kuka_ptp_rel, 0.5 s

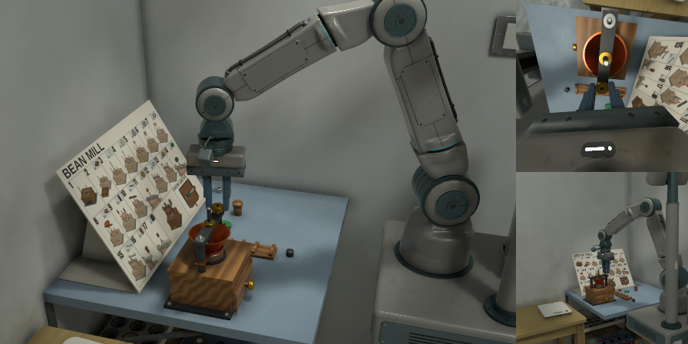R joints -14 17 4 105 -1 58 -82, 503 138 181, 0 1 -100, 98 19 0, 24. Torso joints 432. Camera 169 1090 767, 23 -86 -46, -97 -26 1

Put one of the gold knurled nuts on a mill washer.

PTP_REL {A1 -10.01, A2 0.14, A3 -12.11, A4 -0.11, A5 4.24, A6 0.13, A7 60.01}
GRIP(0.0)
